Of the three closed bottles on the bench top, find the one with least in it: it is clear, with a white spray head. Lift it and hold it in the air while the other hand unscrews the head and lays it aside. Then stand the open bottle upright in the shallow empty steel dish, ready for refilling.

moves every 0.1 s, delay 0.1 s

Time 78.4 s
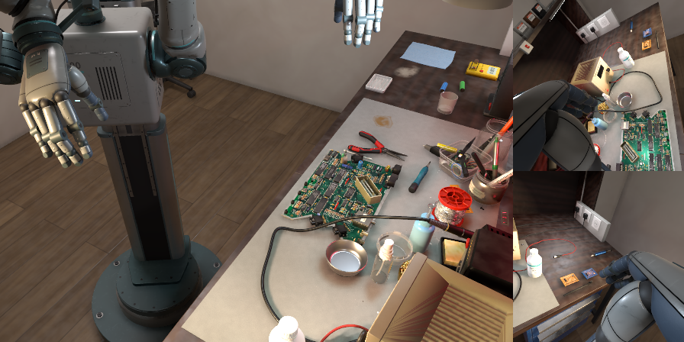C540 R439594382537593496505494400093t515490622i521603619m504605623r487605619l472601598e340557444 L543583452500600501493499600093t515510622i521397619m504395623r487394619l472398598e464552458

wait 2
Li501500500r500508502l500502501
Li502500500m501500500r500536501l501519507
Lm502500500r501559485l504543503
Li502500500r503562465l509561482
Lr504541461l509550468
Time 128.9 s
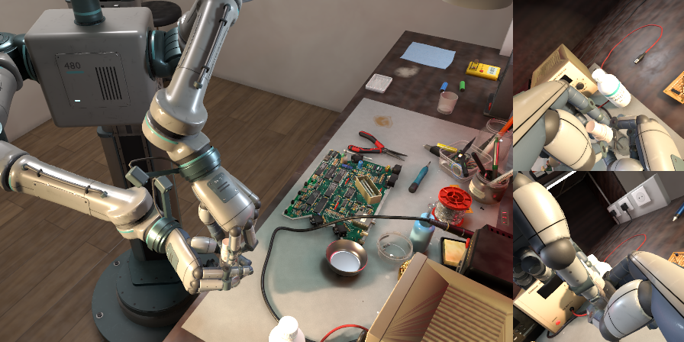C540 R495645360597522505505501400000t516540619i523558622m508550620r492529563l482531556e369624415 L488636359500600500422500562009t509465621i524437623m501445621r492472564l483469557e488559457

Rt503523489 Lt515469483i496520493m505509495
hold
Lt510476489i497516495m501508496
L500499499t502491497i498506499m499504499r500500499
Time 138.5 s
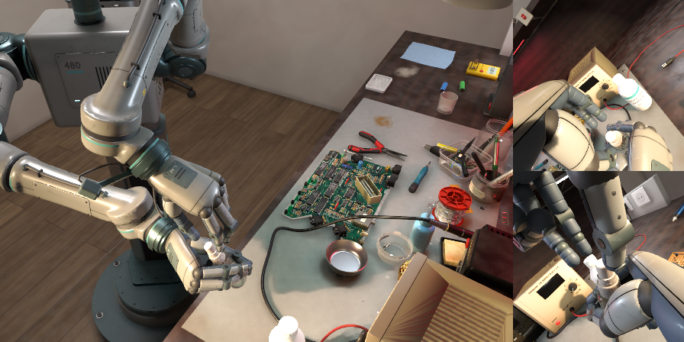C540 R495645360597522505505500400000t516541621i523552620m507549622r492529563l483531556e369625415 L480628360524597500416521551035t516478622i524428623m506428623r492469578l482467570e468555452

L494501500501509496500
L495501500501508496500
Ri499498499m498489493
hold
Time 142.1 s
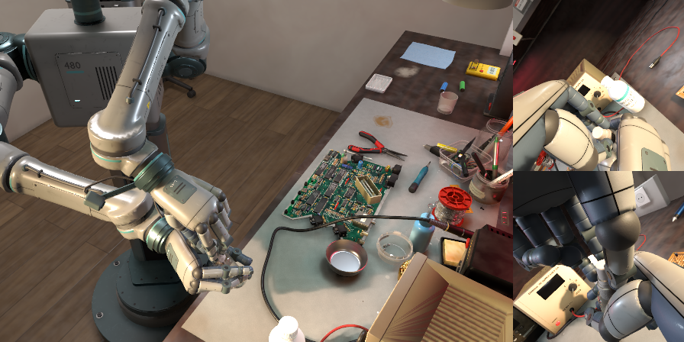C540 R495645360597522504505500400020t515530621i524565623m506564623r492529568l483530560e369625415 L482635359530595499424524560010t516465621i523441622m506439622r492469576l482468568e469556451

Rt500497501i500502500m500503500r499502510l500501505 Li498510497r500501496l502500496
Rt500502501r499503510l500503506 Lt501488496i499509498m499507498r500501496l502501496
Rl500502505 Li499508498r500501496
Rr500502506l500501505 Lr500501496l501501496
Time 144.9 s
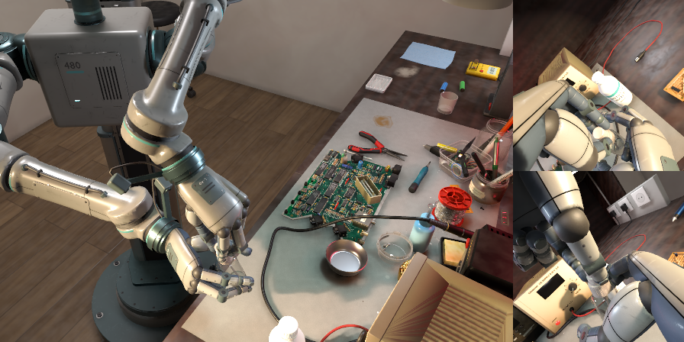C540 R495645360597522505505500400050t515515622i524580623m506580623r491531578l482532570e369625415 L486633358505600507424499565009t515465621i523443622m506440622r492472564l483469556e483559453

R479502500500500498500 L508497498504502512500
R476503499500500496500 L508497498504502512500
R475504499501500492500 L508498498503502511500
R475504499501499489500 L508499498503502511500
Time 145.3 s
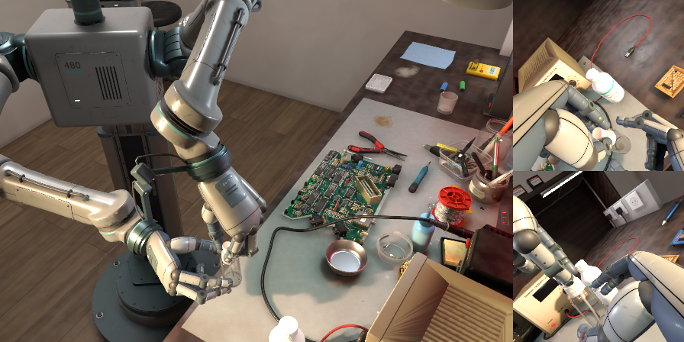C540 R485646360598518504504500400050t515515622i524580623m506580623r491531578l482532570e360628414 L489632357488598513427483566009t515465621i523443622m506440622r492472564l483469556e491563453

R476505499501500487500 L507499499503502510500
R479505499500500488500 L506499499502501509500
R487503499500500493500 L503499499501500505500e502502499
R495502499
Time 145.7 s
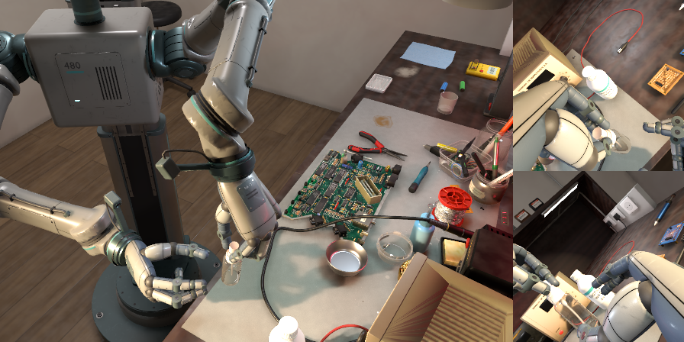C540 R476647360600501505505500400050t515515622i524580623m506580623r491531578l482532570e351648421 L491632357474595517432470567009t515465621i523443622m506440622r492472564l483469556e496567452

hold
R500500500500500499500
hold
hold
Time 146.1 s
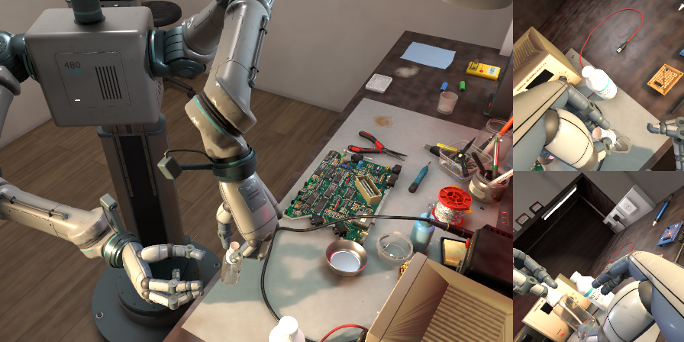C540 R476647360600500505505500400050t515515622i524580623m506580623r491531578l482532570e351649422 L491632357474595517432470567009t515465621i523443622m506440622r492472564l483469556e496567452

hold
Rt515506501i500510499m500504501r500500501
Rt541528494i501530492m500517501r499506515l500501505
Rt553550479i502547480m499549491r495546539l492520526
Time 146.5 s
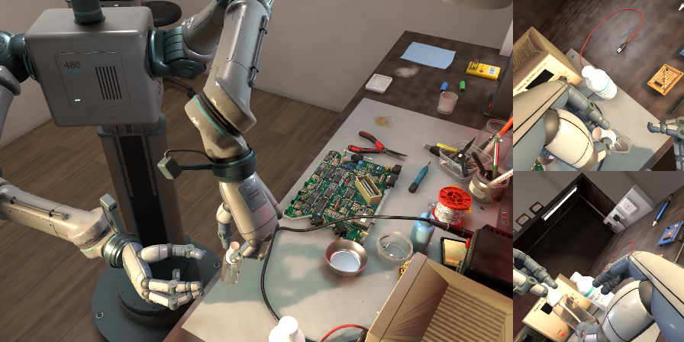C540 R476647360600499505505500400051t522517623i524585623m506582623r491531579l482532570e351649422 L491632357475595517432470567009t515465621i523443622m506440622r492472564l483469556e496567452

Rt539567462i502548472m499555483r493585531l481556530
Rt503568454m498545480r493597504l479577512
Rt484547468l484566492
Rt484524483i500503497m499512489r499530482l493533487 Lt502487495m500507497r499499498
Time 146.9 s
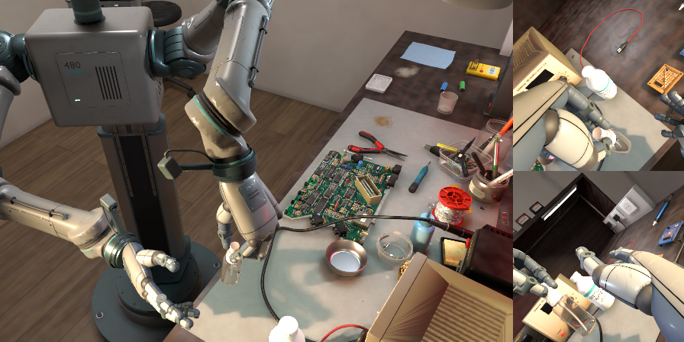C540 R476647360600499505505500400033t568590583i526637596m505639608r483619611l463593600e351649422 L491632357475595517432470567009t515465621i523443622m506440622r492472564l483469556e496567452

Rt494506496i500494505m500504496r500510491l498511492
Rt502499500i498478514m500489507r501498501l500502498
Rt503496503i498465516m500466516r502479511l503491505
Rt503495504i498462510m500455513r503461514l506475509
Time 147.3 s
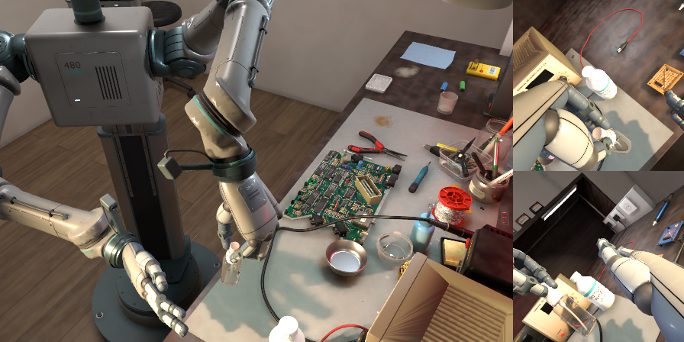C540 R476647360600499505505500400015t558603575i525626604m504640606r483635600l459614588e351649422 L491632357475595517432470567009t515465621i523442622m506440622r492471564l483469556e496567452

Rt506494505i499473503m500464507r502460509l506469508
Rm500480501r502470501l505473502
Ri499492498m500489499l503485499
Rl501493499
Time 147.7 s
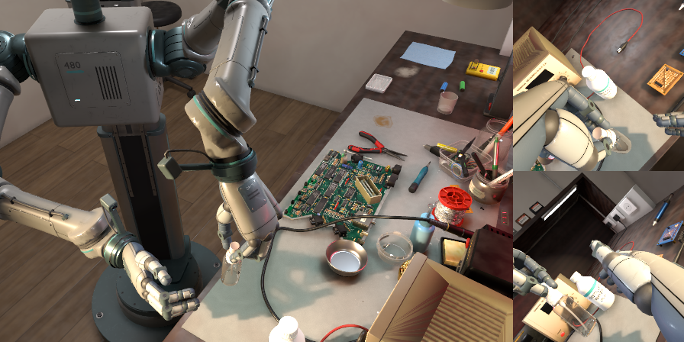C540 R476647360600499505505500400000t564596580i524592610m504597617r486589611l466579597e351649422 L491632357475595517432470567009t515465621i523442622m506440622r492471564l483469556e496567452

Ri499479496m500476495r501479496l503482496
Ri498466488m501462486r502465487l505471489
Ri499468486m501465485r502466485l504473488
Ri500497499m500497499r500497499l500498499
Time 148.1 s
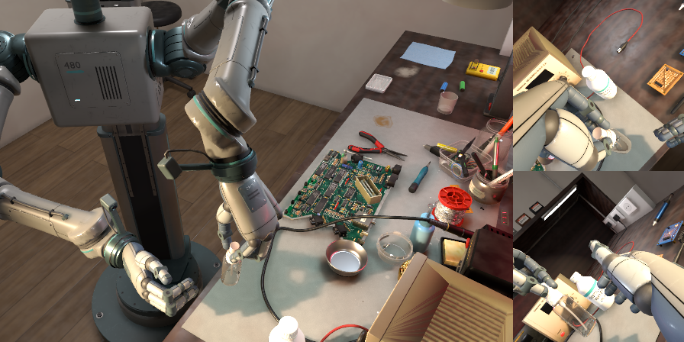C540 R476647360600499505505500400000t564596580i522561601m505562606r489558601l471553588e351649422 L491632357475595517432470567009t515465621i523442622m506440622r492471564l483469556e496567452

Rt499500499i500498499m499498498r500498499l500499499
Ri500497498m499497498r500498498l500499499
Rt498501499i500496497m500495497r500496497l500497498 Lt502486495i499506498
Rt495502499i500495496m500495496r500496496l500497498
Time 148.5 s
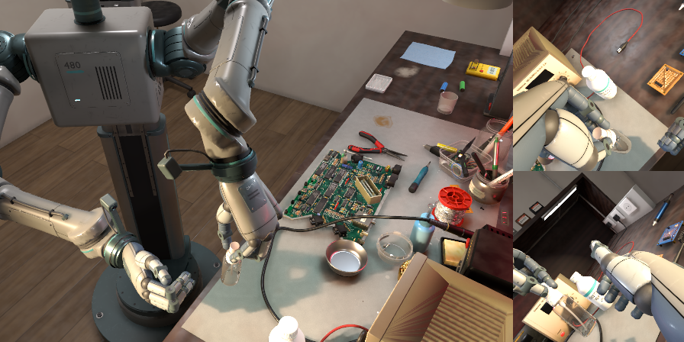C540 R476647360600499505505500400000t563596579i522558599m504559604r489556600l471552587e351649422 L491632357475595517432470567009t515465621i523442622m506440622r492471564l483469556e496567452

Rt494503499i499495496m500495495r500496496l500497498
Rt494503499i499495496m500495495l500498498
Rt496502499i500496496m500496496r500497497l500498498
Rt497501499i500497497m500497496r500497497l500499499
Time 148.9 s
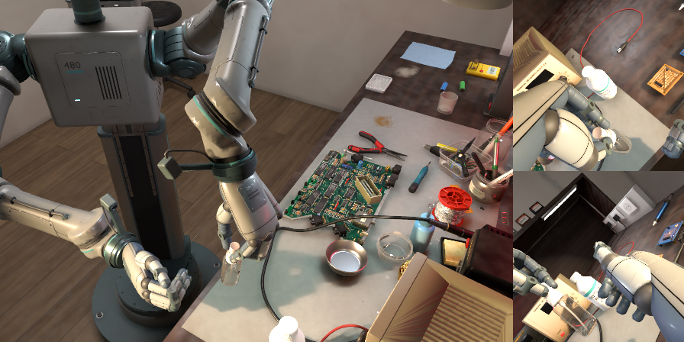C540 R476647360600499505505500400000t556599578i521553595m505554599r489551595l471549585e351649422 L491632357475595517432470567009t516465621i524442622m506440622r492471564l483469556e496567452

Ri500497497m500497497l500499499
Rt508496502i500499500m500499500l501497497
Rt508497502i500501501m501500501r499500500
Rm502501501
